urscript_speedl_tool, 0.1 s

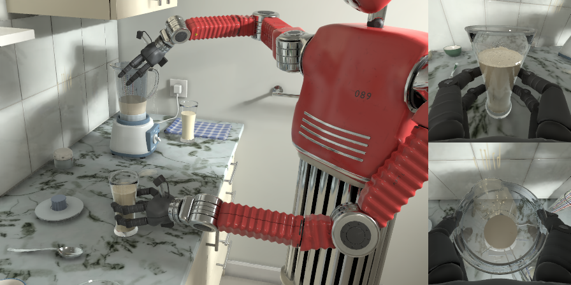R -278 350 1461, -69 71 12, 17 0 98, 126, tips 18 -72 145, 18 72 145, -18 64 147, -18 -63 147. L -202 568 924, -88 21 42, 43 0 90, 53, tips 18 35 146, 18 -35 147, -18 -32 147, -18 31 147. Camera 651, 2 38 92, 100 -5 0

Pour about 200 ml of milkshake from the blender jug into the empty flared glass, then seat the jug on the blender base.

speedl(in_tool([0.000, 0.000, 0.000, 0.00, 0.00, 0.00]), a=5) # right
rq_move(23) # right
set_thumb([0.000, -0.014, -0.001]) # right
set_index([0.000, 0.019, -0.003]) # right
set_middle([0.000, 0.024, -0.002]) # right
set_ring([0.000, -0.014, -0.012]) # right
speedl(in_tool([0.000, 0.000, 0.000, 0.00, 0.00, 0.00]), a=5) # left
rq_move(145) # left
set_thumb([0.000, 0.011, 0.000]) # left
set_index([0.000, -0.014, -0.001]) # left
set_middle([0.000, -0.015, -0.003]) # left
set_ring([0.000, 0.013, -0.004]) # left
